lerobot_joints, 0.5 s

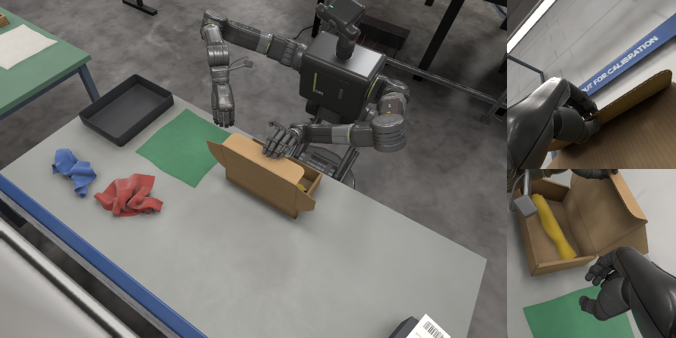R joints -46 118 77 107 109 -64 1, 493 -222 1004, 0 0 -100, 71 70 0, 25, tips 15 27 124, 21 67 125, 4 67 125, -13 67 121, -28 69 109. L joints 121 14 -120 111 -16 -103 117, 600 7 1082, 99 1 -11, -11 0 -99, 0, tips 15 -40 124, 22 -54 125, 4 -54 126, -13 -54 122, -28 -53 109. Torso joints 173. Base. Camera 1175 321 1883, -50 -31 -80, -56 83 3
{"right_j1.pos": -46.5, "right_j2.pos": 118.4, "right_j3.pos": 77.3, "right_j4.pos": 106.9, "right_j5.pos": 109.1, "right_j6.pos": -64.3, "right_j7.pos": 0.9, "right_grip.pos": 26, "right_thumb_x.pos": 15.0, "right_thumb_y.pos": 26.8, "right_thumb_z.pos": 124.1, "right_index_x.pos": 20.8, "right_index_y.pos": 66.9, "right_index_z.pos": 125.5, "right_middle_x.pos": 4.1, "right_middle_y.pos": 67.1, "right_middle_z.pos": 125.2, "right_ring_x.pos": -12.8, "right_ring_y.pos": 67.3, "right_ring_z.pos": 121.4, "right_little_x.pos": -27.7, "right_little_y.pos": 69.1, "right_little_z.pos": 109.0, "left_j1.pos": 120.8, "left_j2.pos": 14.3, "left_j3.pos": -120.2, "left_j4.pos": 110.9, "left_j5.pos": -16.2, "left_j6.pos": -103.4, "left_j7.pos": 116.6, "left_grip.pos": 0, "left_thumb_x.pos": 15.1, "left_thumb_y.pos": -40.4, "left_thumb_z.pos": 123.6, "left_index_x.pos": 21.6, "left_index_y.pos": -54.1, "left_index_z.pos": 124.6, "left_middle_x.pos": 4.3, "left_middle_y.pos": -54.2, "left_middle_z.pos": 125.5, "left_ring_x.pos": -12.9, "left_ring_y.pos": -54.1, "left_ring_z.pos": 122.4, "left_little_x.pos": -28.1, "left_little_y.pos": -53.0, "left_little_z.pos": 109.3, "t1.pos": 172.7, "forward.pos": 0.0, "left.pos": 0.0, "turn_left.pos": 0.0}

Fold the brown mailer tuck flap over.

{"right_j1.pos": -46.6, "right_j2.pos": 118.5, "right_j3.pos": 77.2, "right_j4.pos": 106.8, "right_j5.pos": 109.1, "right_j6.pos": -64.3, "right_j7.pos": 0.8, "right_grip.pos": 27, "right_thumb_x.pos": 14.9, "right_thumb_y.pos": 26.3, "right_thumb_z.pos": 124.1, "right_index_x.pos": 20.9, "right_index_y.pos": 67.3, "right_index_z.pos": 125.6, "right_middle_x.pos": 3.9, "right_middle_y.pos": 67.9, "right_middle_z.pos": 125.8, "right_ring_x.pos": -12.7, "right_ring_y.pos": 67.2, "right_ring_z.pos": 121.1, "right_little_x.pos": -28.0, "right_little_y.pos": 69.7, "right_little_z.pos": 109.4, "left_j1.pos": 116.6, "left_j2.pos": 14.9, "left_j3.pos": -119.1, "left_j4.pos": 108.2, "left_j5.pos": -20.6, "left_j6.pos": -102.0, "left_j7.pos": 115.5, "left_grip.pos": 0, "left_thumb_x.pos": 16.7, "left_thumb_y.pos": -50.5, "left_thumb_z.pos": 120.5, "left_index_x.pos": 21.0, "left_index_y.pos": -48.8, "left_index_z.pos": 122.6, "left_middle_x.pos": 4.6, "left_middle_y.pos": -48.2, "left_middle_z.pos": 122.7, "left_ring_x.pos": -11.9, "left_ring_y.pos": -50.4, "left_ring_z.pos": 120.8, "left_little_x.pos": -27.9, "left_little_y.pos": -52.5, "left_little_z.pos": 109.2, "t1.pos": 172.9, "forward.pos": 0.1, "left.pos": 0.1, "turn_left.pos": 0.0}
